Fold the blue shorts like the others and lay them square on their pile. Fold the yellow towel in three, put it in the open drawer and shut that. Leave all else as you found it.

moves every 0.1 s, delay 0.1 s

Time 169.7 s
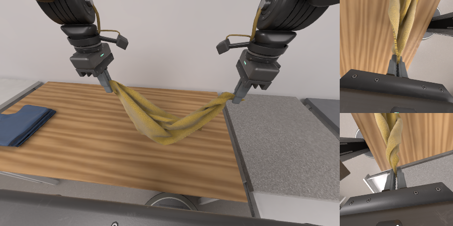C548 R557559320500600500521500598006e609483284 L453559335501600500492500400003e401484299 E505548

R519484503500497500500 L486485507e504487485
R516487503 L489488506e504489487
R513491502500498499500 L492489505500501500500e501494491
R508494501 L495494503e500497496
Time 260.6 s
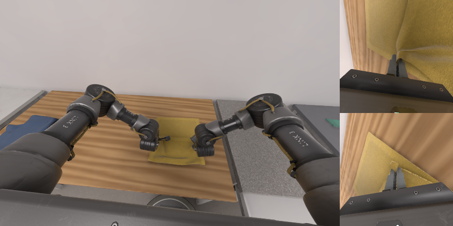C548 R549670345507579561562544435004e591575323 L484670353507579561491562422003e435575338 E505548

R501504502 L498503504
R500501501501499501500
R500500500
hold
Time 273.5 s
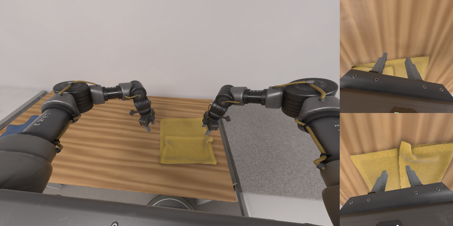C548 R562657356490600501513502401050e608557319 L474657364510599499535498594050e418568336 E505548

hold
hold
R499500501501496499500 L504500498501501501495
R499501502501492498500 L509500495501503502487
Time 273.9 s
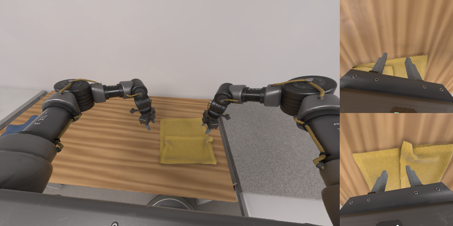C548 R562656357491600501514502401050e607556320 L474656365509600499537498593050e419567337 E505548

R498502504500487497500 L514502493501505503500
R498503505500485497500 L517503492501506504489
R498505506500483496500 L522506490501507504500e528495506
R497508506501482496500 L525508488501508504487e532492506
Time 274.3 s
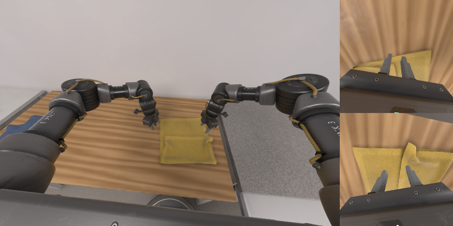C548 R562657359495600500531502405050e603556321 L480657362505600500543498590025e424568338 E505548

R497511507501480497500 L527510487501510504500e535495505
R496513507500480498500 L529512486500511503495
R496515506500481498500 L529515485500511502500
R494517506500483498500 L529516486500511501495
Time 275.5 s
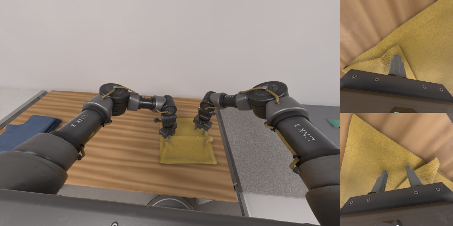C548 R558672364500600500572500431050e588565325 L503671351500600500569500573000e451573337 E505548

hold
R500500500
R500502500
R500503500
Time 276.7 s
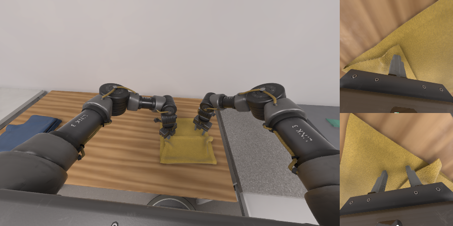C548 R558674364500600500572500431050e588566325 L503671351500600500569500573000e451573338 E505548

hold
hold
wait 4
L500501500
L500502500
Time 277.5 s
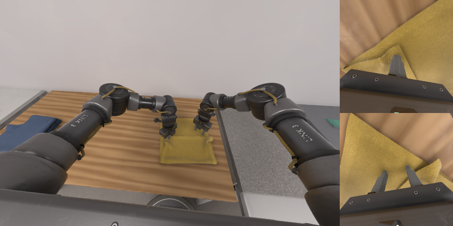C548 R558674364500600500572500431050e588566325 L503671350500600500569500573000e451573338 E505548

L500503500
L500503500
L500502500
L500502500
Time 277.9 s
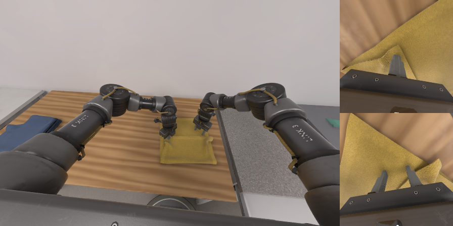C548 R558674364500600500572500431050e588566325 L503672350500600500569500573000e451574337 E505548

L500502500
L500503500
hold
L500502500
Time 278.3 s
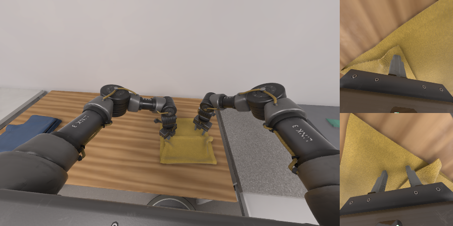C548 R558674364500600500572500431050e588566325 L503673351500600500569500573000e451574337 E505548

L500502500
L500503500
L500503500
R500500500 L500500500
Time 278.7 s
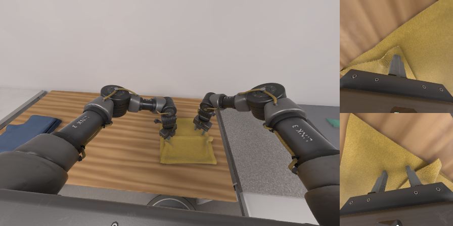C548 R558674364500600500572500431050e588566325 L503673351500600500569500573000e451575337 E505548

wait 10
R500501500
hold
R500502500
hold
hold
hold
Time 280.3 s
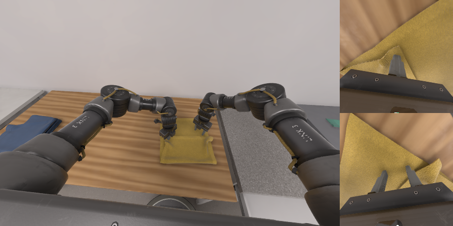C548 R558674364500600500572500431050e588566325 L503673351500600500569500573000e451575337 E505548

L498500500
L495500500
L493500501
L493501501
L493501501
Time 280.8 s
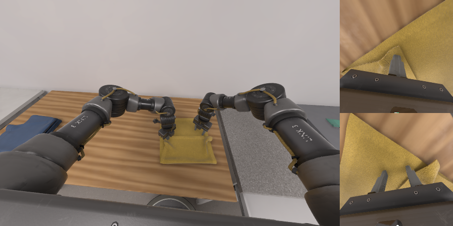C548 R558674364500600500572500431050e588566325 L501673351500600500569500573000e450575337 E505548

L493501500
L492500500
L493500500500501500500
L493500500
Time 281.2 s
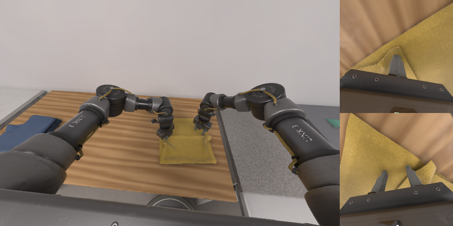C548 R558674364500600500572500431050e587566325 L498673351500600500569500573000e447575338 E505548

L493501500
L493501501
L493501501
hold
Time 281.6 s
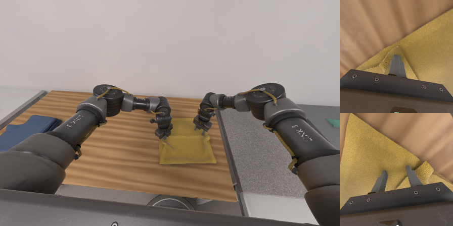C548 R558674364500600500572500431050e588566325 L496673351500600500569500572000e445575338 E505548

hold
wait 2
R500494500500500500503 L499492500499500500510
R500486501499499500506 L499484501499499500520
R501481503 L499480503
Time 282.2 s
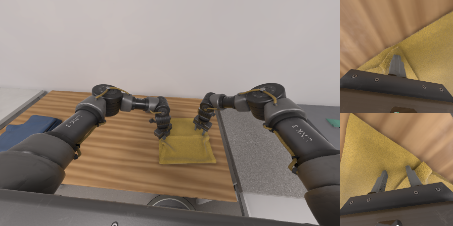C548 R558674364500600500572500431050e588566325 L495672351500600500569500572000e443574338 E505548

R501482504500500500503 L500483505500500501531
R503485507 L500488512
R503489511500500500503 L500491520500500500517
R505491517 L500494530
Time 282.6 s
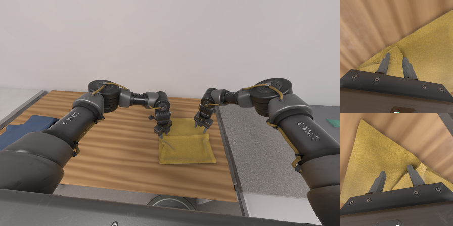C548 R558667365500600500572500431059e589561326 L495666353500600499569501572034e443570339 E505548

R506494520e491505501 L500496537500500500511
R507496521 L500497540
R507498519500500500504 L500498541501500500507
R506498518 L500499537
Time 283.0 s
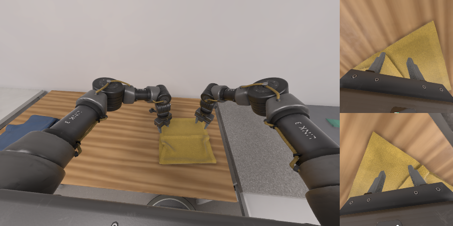C548 R561664372500600499573500431062e586562326 L495664366500600499569501572059e449568339 E505548

R505499515 L500500531
R503500509 L499500519
R501500504
hold
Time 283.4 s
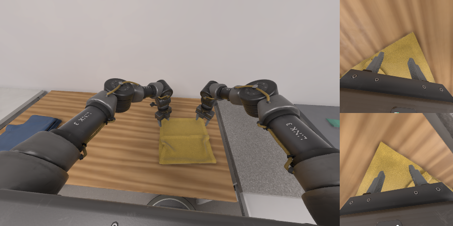C548 R563664378500600499573500431066e580564326 L495664378500600499569500572066e458568337 E505548

L500499499500500500500
hold
L500500500
hold
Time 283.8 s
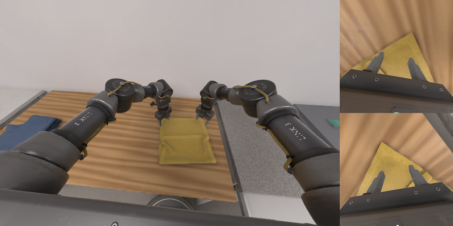C548 R563664378500600500573500431066e580564327 L495664378500600499569500572066e458568337 E505548

B504500500
B514500500
B525500500
B528500500
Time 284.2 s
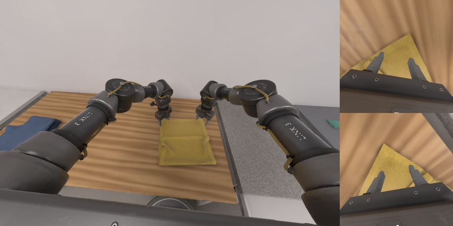C548 R563663379500600500573500431066e580564327 L495663379500600500569500572066e458569338 E505548

B519500500
hold
hold
hold
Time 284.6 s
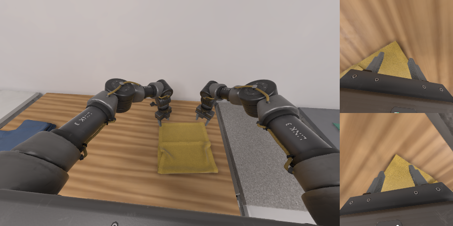C549 R562666376500600498573499431066e580564321 L495665375500600498569502572066e457568332 E505548

hold
hold
hold
hold
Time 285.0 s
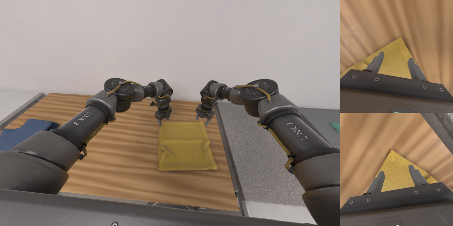C547 R563663379500600501573501431066e581564329 L495662379500600500569500572066e458568340 E505548

hold
hold
hold
hold
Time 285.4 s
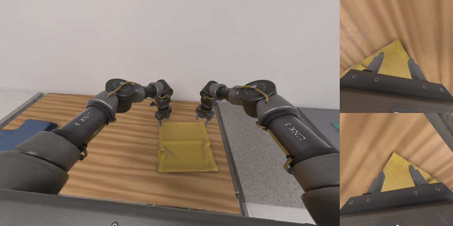C548 R563664378500600500573500431066e580564326 L495664378500600499569501572066e458569337 E505548

R500505501 L500505500
R500511502 L500511501
R500515500500501500500 L499516499500501500500
R501516498e496517498 L499517498
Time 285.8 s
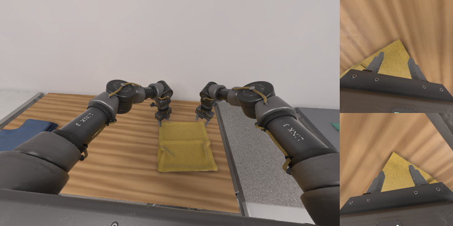C548 R563666378500600500573500431066e579565326 L495666378500600499569501572066e458570337 E505548

R500515497e496518497 L499516497501501500500
R500513498500501500500 L500513498
hold
L500503500
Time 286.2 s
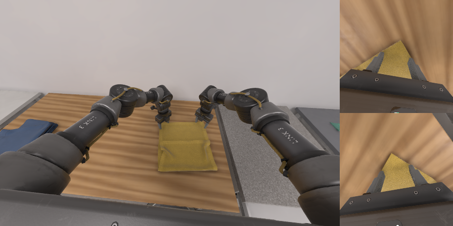C548 R563672378500600500572500430066e578571326 L495672377500600500570500572066e459574336 E505548

R500500500
hold
hold
R500501500 L500501500
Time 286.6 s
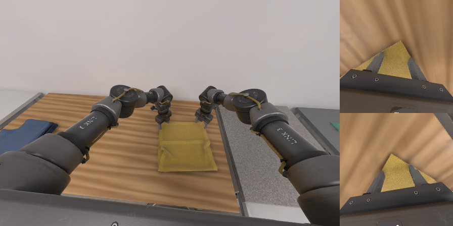C548 R563672378500600500571500430066e577572326 L495672377500600500570500572066e460574336 E505548

R500502500 L500502500
R499503500 L500503500
R500503500 L500503500
R500503500 L500503500
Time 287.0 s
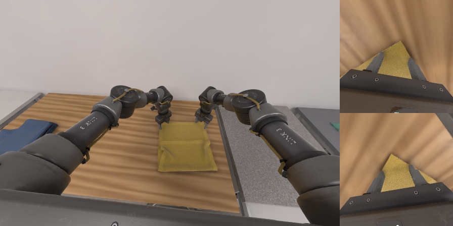C548 R563673378500600500571500430066e577573325 L495673377500600500570500572066e460575336 E505548

R501503500 L500504500
R500504500 L500504500500501500500
R500504500 L500504500
R500504500501500499500 L500504500
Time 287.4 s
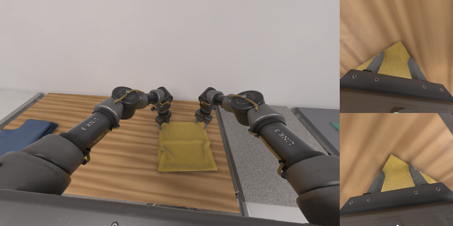C548 R563674378500600500571500430066e576574325 L495674378500600500570500571066e461576335 E505548

R500505500 L500505500
R500500501500500500500 L500500501
hold
hold
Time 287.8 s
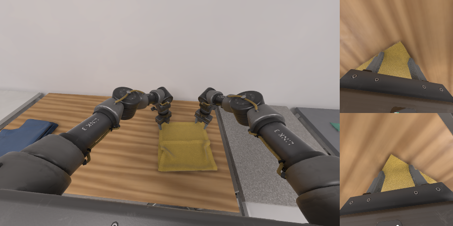C548 R563674379500600500571500430066e576574326 L495674378500600500570500571066e461576335 E505548

hold
hold
hold
L500502500
R500502500
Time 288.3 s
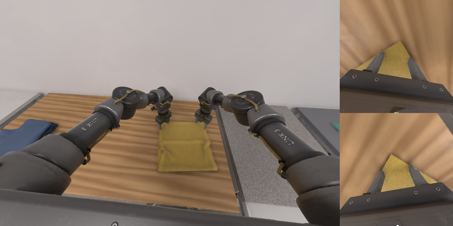C548 R563674378500600500571500430066e576574325 L495674378500600500570500571066e461576335 E505548

L500502499
R500503500
L500503500
L500503500
R500503499500500500494 L500503500500500500494
